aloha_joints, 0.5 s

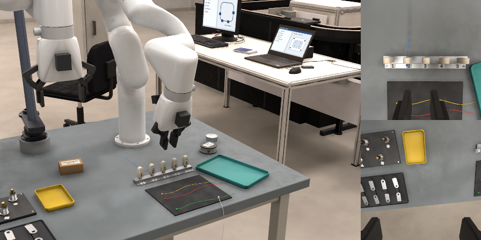R joints 30 9 12 91 -2 80 -139, 463 7 317, 0 0 -100, 0 100 0, 89. L joints -78 -15 77 133 16 67 175, 413 315 142, -27 -3 -96, -13 99 1, 23. Camera 1607 -226 678, -85 41 -34, 43 90 2
[-1.360, -0.260, 1.339, 2.326, 0.288, 1.174, 3.056, 0.26, 0.516, 0.161, 0.201, 1.593, -0.033, 1.390, -2.421, 1.00]

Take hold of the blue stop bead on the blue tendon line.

[-1.994, -0.530, 1.983, 2.168, 0.520, 1.330, 2.908, 0.26, 0.516, 0.163, 0.201, 1.590, -0.033, 1.392, -2.421, 1.00]
